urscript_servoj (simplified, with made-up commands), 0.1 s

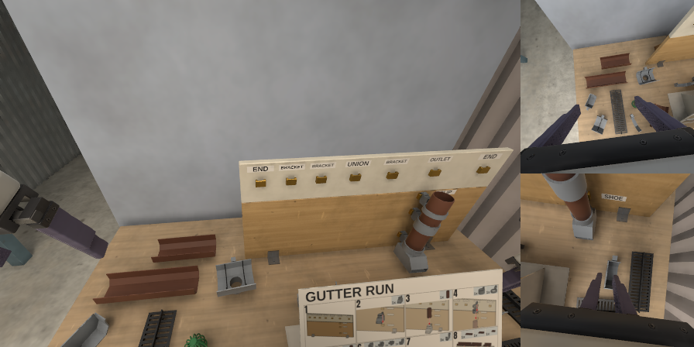R joints 82 88 -106 72 102 -55 -18, 390 -653 115, 21 0 -98, -2 -100 0, 25. L joints 144 69 -117 131 -78 86 -122, 388 280 392, 34 0 -94, 0 -100 0, 128. Torso joints 389. Base. Camera 158 -10 659, 83 -9 -54, -11 -99 0
right: servoj([1.4271, 1.5389, -1.8535, 1.2606, 1.7801, -0.9621, -0.3171])
right: rq_move(205)
left: servoj([2.5092, 1.2121, -2.0421, 2.2844, -1.3643, 1.5057, -2.1238])
left: rq_move(0)
set_torso([0.389])
set_base([0.000, 0.000, 0.0000])

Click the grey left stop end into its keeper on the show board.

right: servoj([1.3827, 1.5050, -1.8750, 1.2221, 1.8204, -0.9035, -0.3403])
left: servoj([2.5098, 1.2127, -2.0421, 2.2853, -1.3644, 1.5064, -2.1234])
